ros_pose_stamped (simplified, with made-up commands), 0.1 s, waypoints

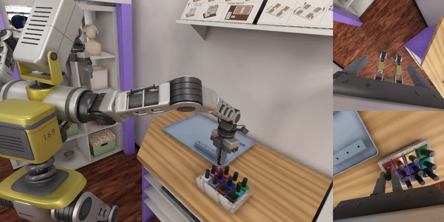R 190 -649 101, 0 0 -100, -77 -64 0, 16. L 390 101 334, 0 0 -100, 0 -100 0, 110. Base. Camera -501 -530 628, 89 16 -43, 20 -98 5
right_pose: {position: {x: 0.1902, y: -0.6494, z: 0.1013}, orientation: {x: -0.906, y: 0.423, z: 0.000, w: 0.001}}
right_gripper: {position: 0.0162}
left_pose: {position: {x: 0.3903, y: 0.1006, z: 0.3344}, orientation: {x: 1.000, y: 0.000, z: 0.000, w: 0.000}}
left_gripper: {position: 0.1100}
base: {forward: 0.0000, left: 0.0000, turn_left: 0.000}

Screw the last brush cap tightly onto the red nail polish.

right_pose: {position: {x: 0.1902, y: -0.6494, z: 0.0933}, orientation: {x: -0.904, y: 0.427, z: 0.000, w: 0.002}}
right_gripper: {position: 0.0093}
